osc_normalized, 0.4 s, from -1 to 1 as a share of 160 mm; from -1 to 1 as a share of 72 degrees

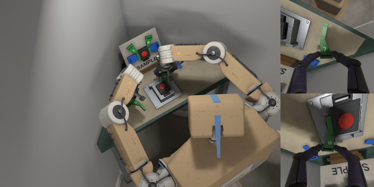R 507 -113 61, 14 -5 -99, 34 94 0, 29, tips 0 -22 145, 0 24 146. L 460 113 100, 0 0 -100, -39 92 0, 29, tips 0 20 145, 0 -25 146. Base. Camera -305 403 1877, 39 -18 -90, -55 -83 -8

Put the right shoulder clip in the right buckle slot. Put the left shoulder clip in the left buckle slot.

[0.002, 0.020, 0.063, 0.000, -0.006, 0.028, 0.24, 0.000, -0.174, 0.035, 0.000, 0.214, 0.054, 0.000, -0.001, -0.002, 0.000, 0.000, 0.000, 0.77, 0.000, 0.000, 0.000, 0.000, 0.000, 0.000, 0.000, 0.000, 0.000]
